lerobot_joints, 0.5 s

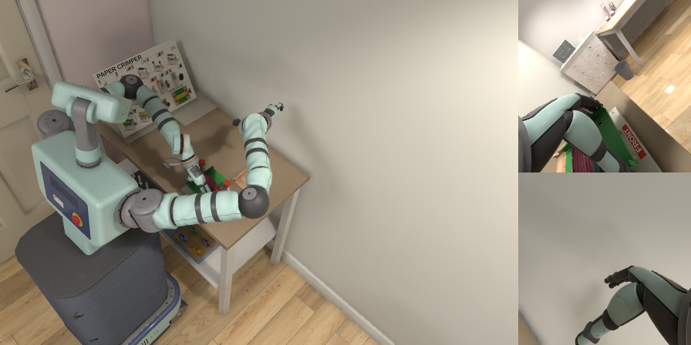R joints 107 81 -84 105 -140 50 -130, 648 -240 313, 47 7 -88, 87 13 48, 81, tips 13 -10 103, 18 89 104, 3 90 105. L joints 102 25 -89 104 91 -43 24, 356 -151 77, 0 -2 -100, 5 100 -2, 81, tips 14 19 99, 18 -95 101, 3 -94 103. Torso joints 196. Base. Camera -280 -830 1363, 52 35 -78, 64 -76 9
{"right_j1.pos": 106.9, "right_j2.pos": 80.7, "right_j3.pos": -83.7, "right_j4.pos": 104.8, "right_j5.pos": -139.7, "right_j6.pos": 50.4, "right_j7.pos": -130.2, "right_grip.pos": 100, "right_thumb_x.pos": 12.6, "right_thumb_y.pos": -10.4, "right_thumb_z.pos": 103.3, "right_index_x.pos": 17.8, "right_index_y.pos": 89.0, "right_index_z.pos": 104.3, "right_middle_x.pos": 3.4, "right_middle_y.pos": 89.6, "right_middle_z.pos": 105.3, "left_j1.pos": 101.7, "left_j2.pos": 24.7, "left_j3.pos": -88.9, "left_j4.pos": 104.4, "left_j5.pos": 91.3, "left_j6.pos": -42.8, "left_j7.pos": 23.9, "left_grip.pos": 100, "left_thumb_x.pos": 13.6, "left_thumb_y.pos": 18.6, "left_thumb_z.pos": 99.2, "left_index_x.pos": 17.8, "left_index_y.pos": -94.6, "left_index_z.pos": 101.4, "left_middle_x.pos": 3.4, "left_middle_y.pos": -93.5, "left_middle_z.pos": 103.0, "t1.pos": 195.9, "forward.pos": 0.0, "left.pos": 0.0, "turn_left.pos": 0.0}

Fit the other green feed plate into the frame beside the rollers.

{"right_j1.pos": 106.9, "right_j2.pos": 80.7, "right_j3.pos": -83.7, "right_j4.pos": 104.8, "right_j5.pos": -139.7, "right_j6.pos": 50.4, "right_j7.pos": -130.2, "right_grip.pos": 100, "right_thumb_x.pos": 12.6, "right_thumb_y.pos": -10.3, "right_thumb_z.pos": 103.3, "right_index_x.pos": 17.8, "right_index_y.pos": 89.0, "right_index_z.pos": 104.3, "right_middle_x.pos": 3.4, "right_middle_y.pos": 89.6, "right_middle_z.pos": 105.3, "left_j1.pos": 101.4, "left_j2.pos": 24.6, "left_j3.pos": -89.0, "left_j4.pos": 104.4, "left_j5.pos": 90.7, "left_j6.pos": -42.7, "left_j7.pos": 24.1, "left_grip.pos": 100, "left_thumb_x.pos": 13.6, "left_thumb_y.pos": 17.7, "left_thumb_z.pos": 99.7, "left_index_x.pos": 17.8, "left_index_y.pos": -93.6, "left_index_z.pos": 101.9, "left_middle_x.pos": 3.3, "left_middle_y.pos": -93.1, "left_middle_z.pos": 102.9, "t1.pos": 195.9, "forward.pos": -0.1, "left.pos": -0.1, "turn_left.pos": 0.0}
